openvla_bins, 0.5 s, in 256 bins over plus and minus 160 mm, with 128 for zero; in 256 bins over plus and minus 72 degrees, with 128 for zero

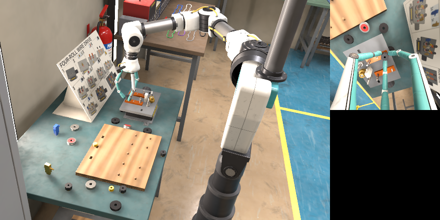R -173 -62 1491, -13 81 56, -42 -56 71, 23, tips 0 -18 200, 15 8 200, -16 10 199. Camera 918, 12 -81 -57

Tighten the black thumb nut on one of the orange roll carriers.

128 128 128 128 128 128 6 128 138 124 116 121 123 140 121 124
